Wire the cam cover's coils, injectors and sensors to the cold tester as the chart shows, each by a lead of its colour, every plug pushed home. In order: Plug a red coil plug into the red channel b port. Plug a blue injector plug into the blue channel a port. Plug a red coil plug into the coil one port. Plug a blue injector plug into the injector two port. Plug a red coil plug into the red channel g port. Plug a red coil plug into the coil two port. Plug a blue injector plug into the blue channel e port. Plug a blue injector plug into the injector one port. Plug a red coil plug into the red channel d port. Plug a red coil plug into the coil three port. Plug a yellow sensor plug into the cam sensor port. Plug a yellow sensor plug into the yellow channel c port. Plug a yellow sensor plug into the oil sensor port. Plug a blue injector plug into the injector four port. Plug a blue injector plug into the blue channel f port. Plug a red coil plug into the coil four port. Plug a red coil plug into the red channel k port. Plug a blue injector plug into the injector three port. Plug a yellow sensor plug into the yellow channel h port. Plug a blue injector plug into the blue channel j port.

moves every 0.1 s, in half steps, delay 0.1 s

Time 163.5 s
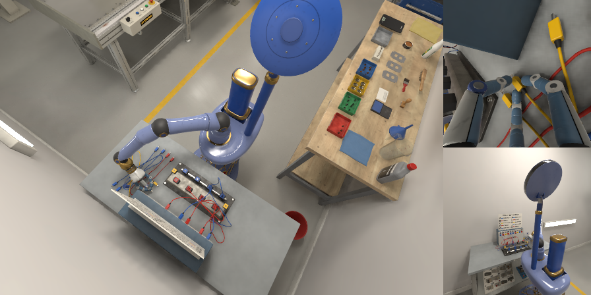C567 R415822311553567448452574546020t500481647i516508646m484508646e443735370

hold
Ri493499498m507499498
Ri493501498m506501498
hold
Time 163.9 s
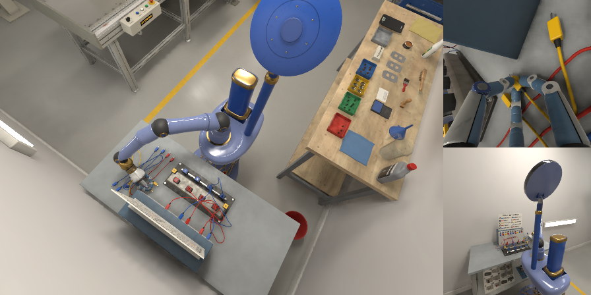C567 R415822311553567448452574547012t500486646i513505647m487505647e443735370

hold
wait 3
R500480500
R498456502
R494436508498504500500
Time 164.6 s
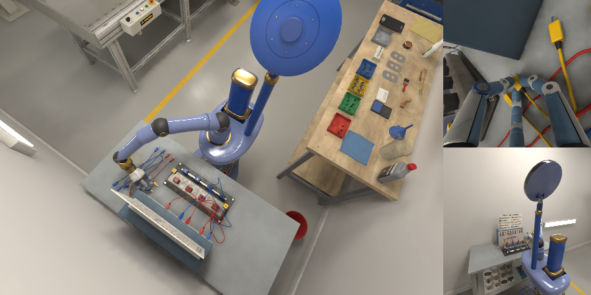C567 R415819311553567448452574547012t500486646i513506647m487507647e444734370

R488422514498506498500
R480412524496510494500
R470406532496514492500
R462408540494518490500
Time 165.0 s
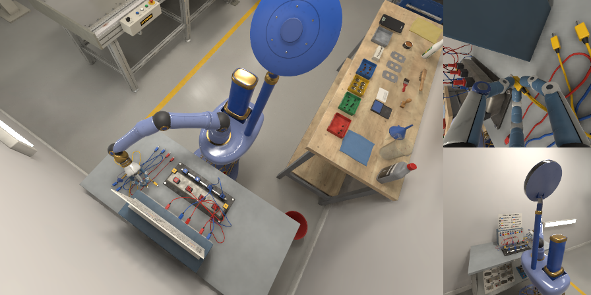C567 R412802315551565443457576548012t500486646i513507647m487507647e446724374

R457414547492522490500
R453422553490524490500
R449426557490526488500
R447430561490528488500
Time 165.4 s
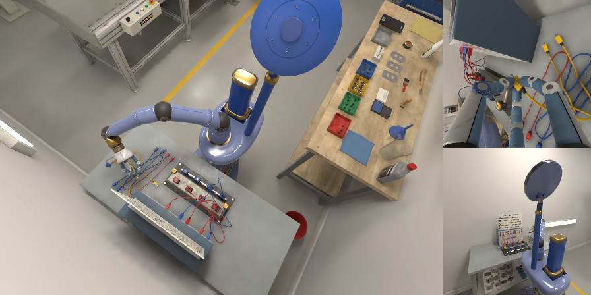C567 R402783325545558432471582550012t500486646i513507647m487507647e447718384

R445434565488528488500
R447434563486530490500
R449432561484530490500
R455426559482532490500
